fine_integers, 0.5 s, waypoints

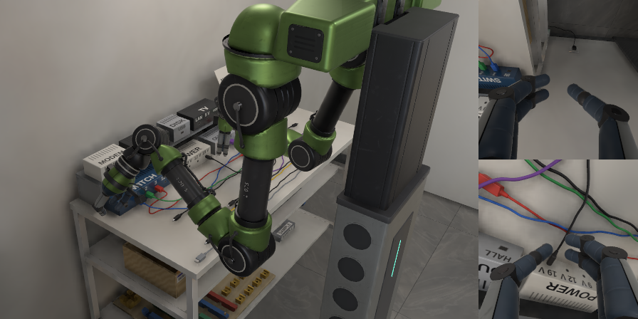R 577 -318 847, 5 9 -99, -56 83 5, 16, tips 0 -16 144, 12 18 146, -12 16 146. L 493 275 971, 43 -1 -90, 1 100 0, 24, tips 0 21 145, 12 -20 147, -12 -20 147. Base. Camera -386 951 1764, 49 -70 -51, -81 -59 3
57671,-31792,84732,-8972,29286,1140,1570,0,-1608,14409,1152,1767,14571,-1151,1577,14587,49279,27511,97135,117,26993,-61,2391,0,2121,14534,1151,-1979,14675,-1152,-1979,14675,0,0,0

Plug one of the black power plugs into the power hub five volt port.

52323,-10486,84954,-17662,25040,1129,2018,0,-1949,14568,1151,1829,14648,-1152,1765,14658,49269,27509,97133,122,26989,-61,2399,0,2084,14535,1151,-2013,14685,-1151,-2013,14685,0,0,1
